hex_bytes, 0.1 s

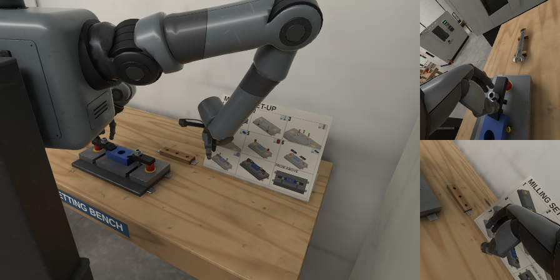R 10 498 811, 0 100 0, 11 0 99, 35, tips 17 21 123, 26 72 124, 6 72 124, -13 40 66. L -409 524 947, 0 100 0, 98 0 22, 35, tips 17 -21 124, 26 -72 125, 6 -73 124, -13 -41 62. Base. Camera 637, 1 49 87, 100 -2 0

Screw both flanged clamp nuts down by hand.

800800800800800800A2C800800800800800800800800800800800800800800800800800800A1B80080080080080080080080080080180480C800800800
